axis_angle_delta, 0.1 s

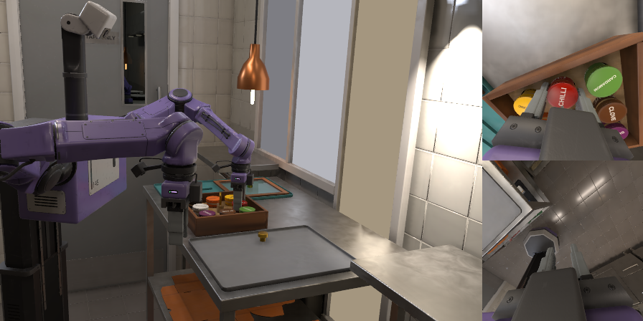R 452 -354 197, 0 0 -100, 6 -100 0, 32. L 483 313 49, 1 0 -100, -4 -100 0, 54. Base. Camera 695 -1203 561, -13 97 -22, 99 15 4

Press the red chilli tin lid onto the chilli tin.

right position: 0.2 0.1 0.0; rotation: -0.44 0.90 0.07 0.1
left position: 0.0 0.1 -0.1; gripper: 6.4
base: 0.0 0.0 0.0
